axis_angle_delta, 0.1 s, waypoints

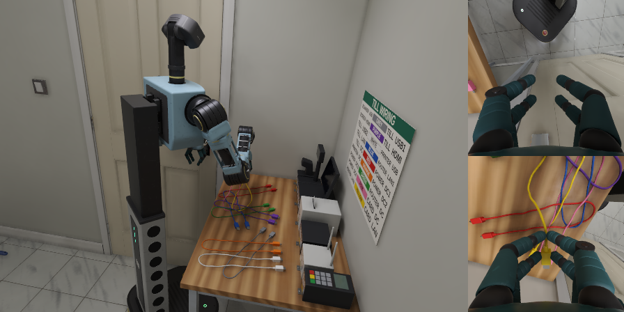R 388 -21 108, 0 0 -100, -93 36 0, 0, tips 19 -7 130, 19 8 130, -19 14 130, -19 -14 130. L 246 227 98, 0 0 -100, -65 76 0, 30, tips 19 23 131, 19 -23 131, -19 -23 131, -19 23 131. Base. Camera -397 -1079 798, 52 75 -41, 84 -54 6

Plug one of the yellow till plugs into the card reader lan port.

right position: 0.0 0.0 0.0; rotation: 0.04 -0.02 -1.00 0.4; thumb: 0.0 0.3 -0.1; index: 0.0 -0.6 -0.2; middle: 0.0 -1.5 -0.7; ring: 0.0 1.5 -0.7
left position: 0.0 0.0 0.0; rotation: 0.45 -0.81 -0.39 0.4; thumb: 0.0 0.0 0.0; index: 0.0 0.0 0.0; ring: 0.0 0.0 0.0
base: -0.1 -0.1 -0.2
